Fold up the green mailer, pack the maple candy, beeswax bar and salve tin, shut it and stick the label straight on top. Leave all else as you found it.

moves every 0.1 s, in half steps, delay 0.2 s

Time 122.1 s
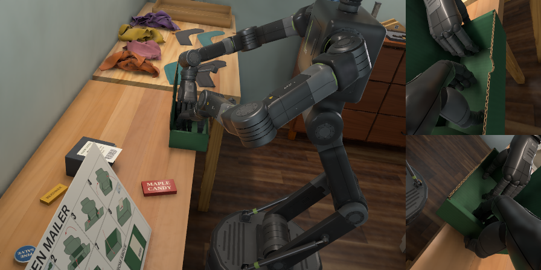C532 R510690587500600506510506401026t515530623i521571626m504570625r487567621l472567609e565625652 L514691552500600499551499414054t515488624i522419625m504418625r487418621l473416609e547619460

Rt501508498 Li499500500
Rt501509498i500488498
Rt501510497i499488497m501495499 Li499500501m500499502
Ri499487497
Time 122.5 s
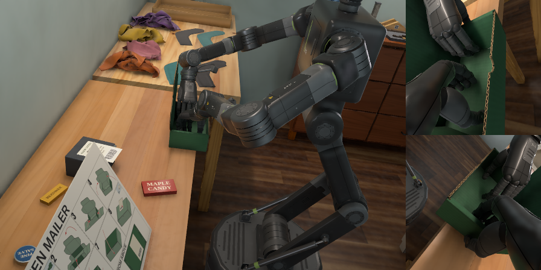C532 R510690587500600506510506401024t516531623i521571626m504570625r487566621l472567609e565625652 L514691552500600499551499414054t515488624i522419625m504418625r487418621l473416609e547619460

Rt501511496 Li499499501
Rt501512496i500486497r501498500
Rt501516495i500483496m500492498l500497500 Lm501499501
hold
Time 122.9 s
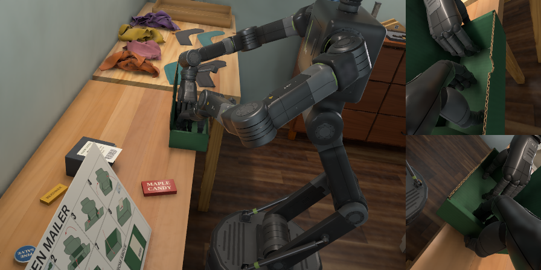C532 R510690587500600506510506401023t516532623i520571626m504569625r487566621l472567609e565625652 L514691552500600499551499414054t515488624i521420626m503419625r487418621l473416609e547619460

Rt501518494i500483496r500497499
Rt502519493i499483495m500493498l500498500 Li499498500
Rt502519493i499484495m500494498l500498500
Rt503519492i499484495m500494498r500499500l500498500
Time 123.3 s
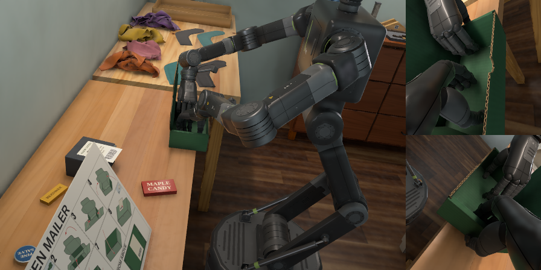C532 R510690587500600506510506401017t515534622i521566625m504565624r488564621l472564609e565625652 L514691552500600499551499414054t515488624i521420626m503419626r487418621l473416609e547619460

Rt503520492i500485495m500495499r500499500l500498500 Li499498499
Rt503521491i500485495m500496499l500498500 Lm502498501
Rt503521491r500498500 Li499497500
Rt503522490i499486495m500496499l500498500
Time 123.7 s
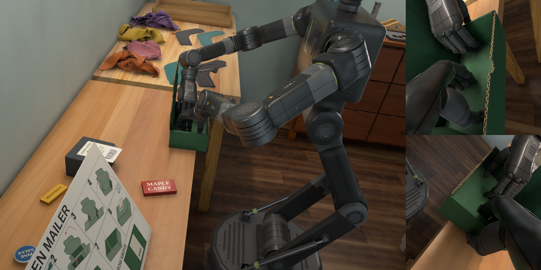C532 R510691588500600507510507401007t515539621i521560624m504560623r488562620l472562609e565625652 L514691552500600499551499414053t515488624i521420625m503419625r487418621l473416609e547619460

Rt503523490i499485495m500495499l500498500
Rt504524488i499484494m500494498r500498500
Rt504525488i499483494l500498500
R502498493t504526488m501494498r500498500l500498500
Rr500498500 Lm500498501
Li500498500
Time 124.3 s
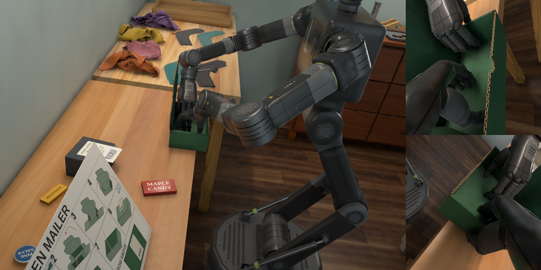C532 R510690588500600507510507401004t515539622i520558625m504557624r488559620l472558609e565625652 L514691552500600499551499414054t515488624i521419625m504419625r487418621l473416609e547619460

hold
Rt502518492i500489496m500496498r500499500
R502500495496502500500t500504498i500497499m500499499r500501500 Lm500498502
R500502496494502500500t500499500i500501500m500501500l500501500 Li501498501
R500502496494502500500
R500500496494502500500
R502496499482502498500
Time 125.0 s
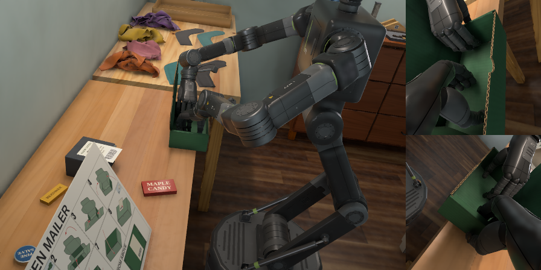C532 R510691588500600505509505401006t515537622i521559625m505558624r488558620l472557609e565625653 L514691552500600499551499414054t515488624i521418625m504418625r487418621l473416609e548619460

R501494502471502496500
R501494502463502497500t500505499
R499492503461502498500t501506498
R501492502459502498500 Li501498500
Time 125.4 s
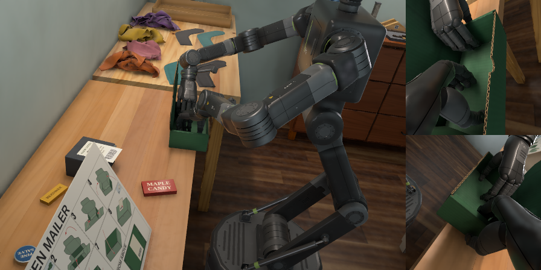C532 R510690588501600497508497400010t515535623i521560625m505558624r488559620l472558609e568628654 L514691552500600499551499414054t515488624i521419626m504418625r487418621l473416609e548619460

R500492500457500499500t501508497
R499492498459500498500
R499494498463500499500t501502500m499503501r500500501l501503500
R499500498476500498500t501505499i500498499m499501501r500497501l501499500
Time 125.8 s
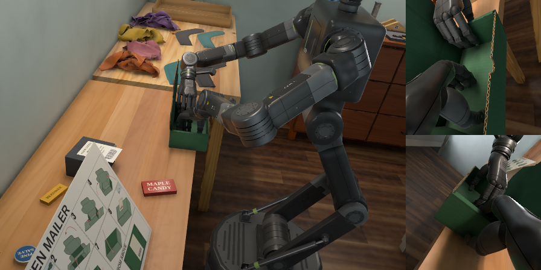C532 R510689588502594466506466406011t515534623i521560625m505558624r488559620l472558609e573633653 L514691552500600499551499414054t515488624i521419625m504419625r487418621l473416609e548619460

R499506498t501510498i500496499
R501512497t501512497m500498500l500498499
R502518499t500513497l500497499
R502522499497500499500t500512497
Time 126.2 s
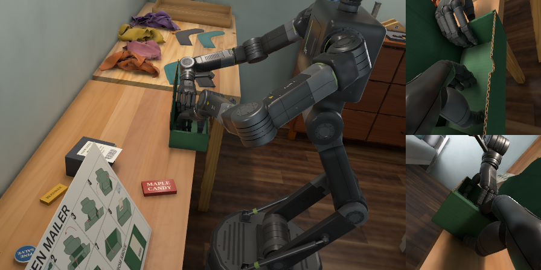C532 R510689587503587451506451413014t515530624i521559625m504560625r488557622l472561610e573636650 L514691552500600499551499414054t515488624i521418625m504418625r487418621l473416609e548619460

R502524499499500498500l500499500 Li501500500
R501526497510500498500t500510498e496498500 Li500501500m500499501
R501528497516502498500e498494505 Li500501500
hold
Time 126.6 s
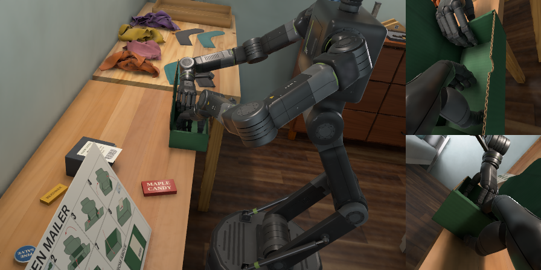C532 R510689588503587451507451413013t516532624i521561625m504558624r488556621l472561609e573636649 L514691552500600499551499414055t515488624i521417625m504418625r487418621l473416609e547619460

R504522499
R504520499499500498500t500507498m500501500 Li500501500
Rt500506498i500496499 Lm500499501
Li500502500
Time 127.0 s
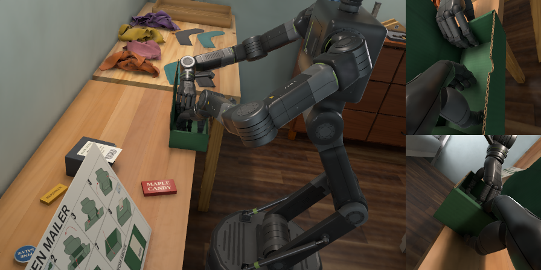C532 R510690588502591458506458409012t516533624i521561625m504559624r488556622l472561609e572634651 L514691552500600499551499414055t515488624i521418625m504418625r487418621l473416609e547619460

Rt501516495i500491497m500498499
Rt502527490i499486495m500495498l501498500
Rt503532486i499483494m501493497 Lm501500501
hold
Li500503500
Rl500497499
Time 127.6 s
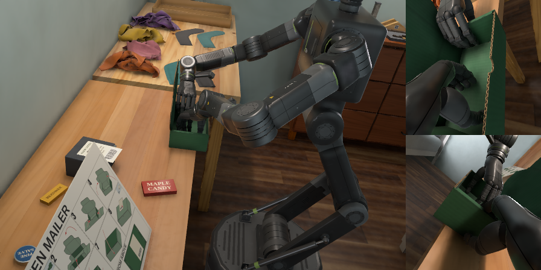C532 R510691588502591459506459409007t516534623i520557623m504555623r488556622l472561610e572634651 L514691552500600499551499414055t515488624i521418625m504418625r487418621l473416609e547619460

R504520499499500498500
R504522499504500499500
R504522499510500498500
R505524496516500498500
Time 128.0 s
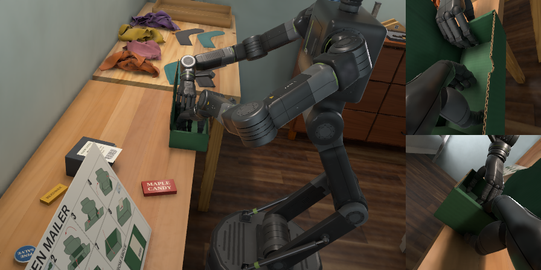C532 R509691588502592462506462408006t516535623i520556623m505555623r488556622l472559609e572634651 L514691552500600499551499414055t515488624i521418625m504418625r487418621l473416609e547619460

R505522496514500497500r500496498l501499500 Li499504500
Li499503501
Li499503501m501499502
hold
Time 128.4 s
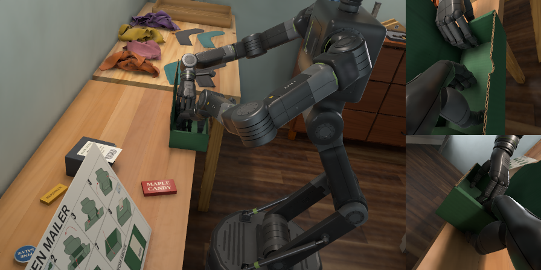C532 R509691588501596471506471405004t517538622i520557624m505557623r488556622l472559609e572632653 L514691552500600499551499414054t515488624i521418625m504419625r487418621l473416609e547619460

hold
R505518496493498498500t501518493i500490497m500497499r501497499
R506518498486498497500t500504499i500498500m500499500r500499500l500499500
R506518498489500498500t500499500i500501500m500501500r500501500l500501500
Rt500499500i500501500m500502500r500502500l500502500 Li500502499m500498500
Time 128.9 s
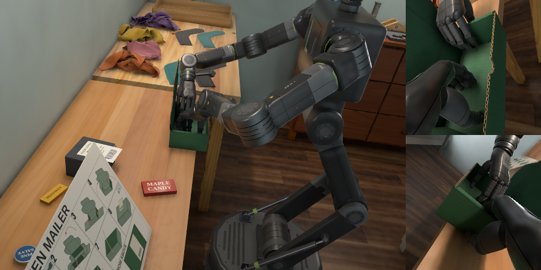C532 R509692588502595470507469405004t517538622i520557624m505557624r487556621l472559609e571632652 L514691552500600499551499414054t515488624i521419626m504419626r487418621l473416609e547619460

R504518499i500502500m500503500r500503500l500503500
R504516499495500498500t500499500i500502500m500503500r500503500l500503500
R506510498495500498500t500498500m500503500r500503500
R506502498493500498500i500500499l500502500 Li500503500
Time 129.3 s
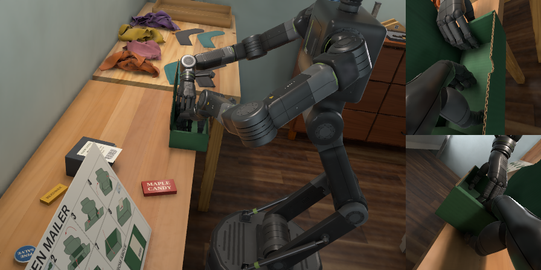C532 R509692588502594466507466406009t517536622i520560625m505558624r487557621l472561609e572633651 L514691552500600499551499414054t515488624i521418626m504419625r487418621l473416609e547619460

R503496497493500498500m500501500
R503490497493500498500 Li500503500
R501484497t501500500l501500500
R501482497496500500500t499498502i500502501m499502502l501498500
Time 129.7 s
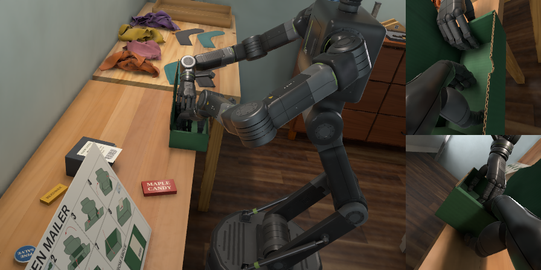C532 R510691588503593463506462408014t516533622i520562624m505562624r487560621l472565609e572634651 L514691552500600499551499414054t515488624i521419625m504419625r487418621l473416609e547619460

R501486497496500500500t499503500i501500500m499501501r500499500l500497500 Lm500497501
Rt500506500i500499500 Lm500497502
Rt499498501i500502501m500502500r500505500l500504500 Li500503501
R499498498
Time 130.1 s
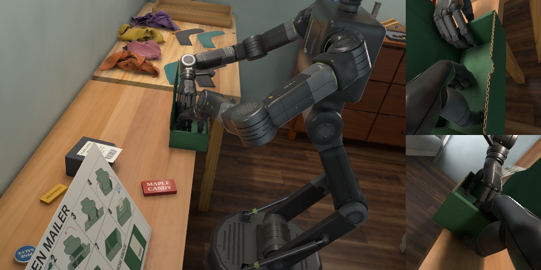C532 R510689587503591460506460409018t516530624i521563625m504563625r487560621l473563609e573634652 L514691552500600499551499414054t515488624i521419625m504419625r487418621l473416609e547619460

Rt499496501
R500500500494500500500t500502500i500499500r500497500l500497500
R501504502480500499500t501508498i500496499m500498500r500497500l500497500 Lm500496501
R501508504476500498500t501515496i500493498m500496499
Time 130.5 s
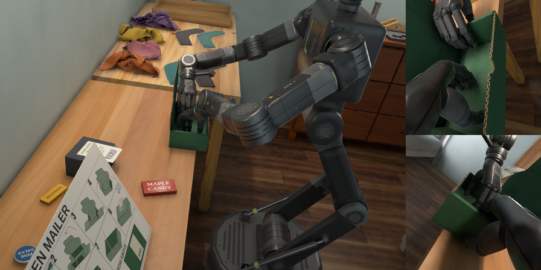C532 R510688587503591459506459409021t515529625i521565626m504565625r487565621l473566609e573634652 L514691553500600499551499414054t515488624i521419626m504419625r487418621l473416609e547619460

R501512502t502519494i500491497m500495498r500497500l500497500
R501514497t502516495i500494498m500497499r500497500l500499500
R501518497
R501520497502500499500t501517495i500495499l500498500 Lm500496501
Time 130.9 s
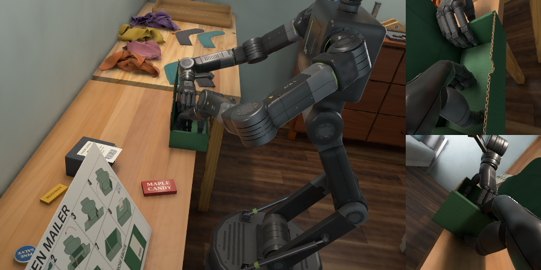C532 R510689588504586449506449414015t515532624i521561624m504561624r487562621l472564609e573636649 L514691552500600499551499414054t515488624i521419626m504419625r487418621l473416609e547619460

R501524497509500501500i500493499m500499500 Li500503499
R503524497513500500500t501518494i500492498l500498500e500496504
hold
Rt501514495i499492498
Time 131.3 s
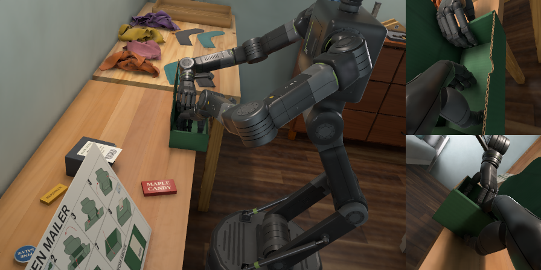C532 R510690588503587452507452413012t516534623i521562624m504560624r487559621l472564609e573636649 L514691552500600499551499414054t515488624i521418626m504419625r487418621l473416609e547619460

Rt500512496i499494499m500501500
hold
hold
R503506497504498499500t501520492i500489497m500498499l500498500 L502492495
R503492497508496499500t502523491i500487496m500497499 L503468497i500502501m500497502
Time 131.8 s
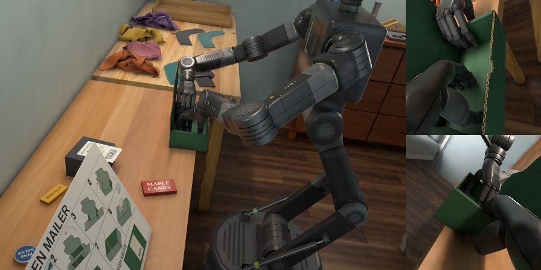C532 R510690588502589455506455411011t516536623i520562624m504560624r487559621l472564609e572635650 L514691552500600499551499414054t515488624i521419625m504418625r487418621l473416609e547620460

R502490493517496500500t502524490m500496499r500499500 L501442497i500500501m500499501
R501490491529496502500t503523490i500489496m500496499l500497499 L500428500i500498500
R504494492546494504500t503523490i499486495m500493498r501495498 L503418497m500503499e486456486
R504496492554494508500t503524489i499485495 L502414493500498500500e488452485
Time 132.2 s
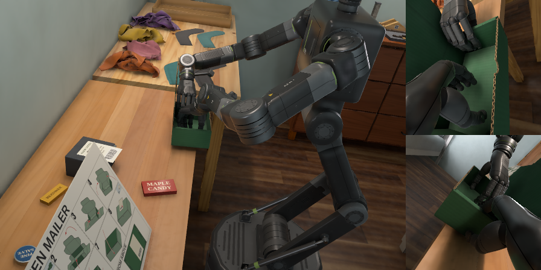C532 R509689588504593464508464407005t516540622i521560624m504559624r487559622l472562609e572633652 L514684552502600497551497414055t515488624i521421626m504415627r487418621l473416609e547617459

R493498494540498504500i499484494m501493497 L495418481500496500500i500499500
R480498499t502523489i500485495m501494498r500498500 L487426466502494499500
R471500502t502521491i500488496r500499500 L475436443503494501500
R467498502t501520492i499489497m500496499 L465446428505494502500
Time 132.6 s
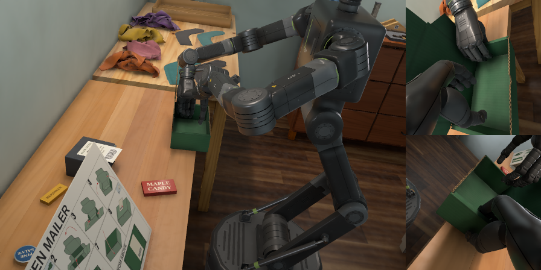C532 R509689588501600493511493401004t516539623i521558624m504558623r488557621l472560608e567627653 L514668549501600497553497415054t515488624i521419625m504418626r487418621l473416609e545608455

R462498501501502502500t501518493i499491497 L473464444503496503500
R462498501501504502500t501516494i499493498m500497499l500501501
R467498502t501514495i500494498m500498499r500499500
R474498503t501512495i500496498 L501500502
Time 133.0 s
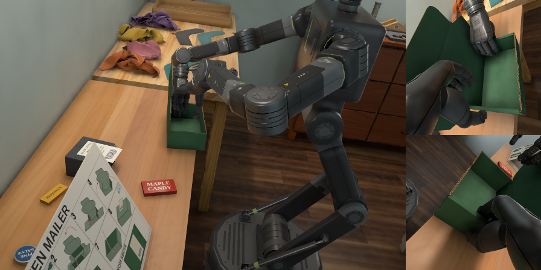C532 R501689588501600493511493401005t516538623i521557625m504558624r488558621l472560608e562626648 L508659538500600500556500417054t515488624i521419625m504418626r487418621l473416609e550601446

R485498501t501511496l500499500
Rt501510496i500497499
R502498499t502512496i500495499
Rt502514495i500494498m500497499l500499500
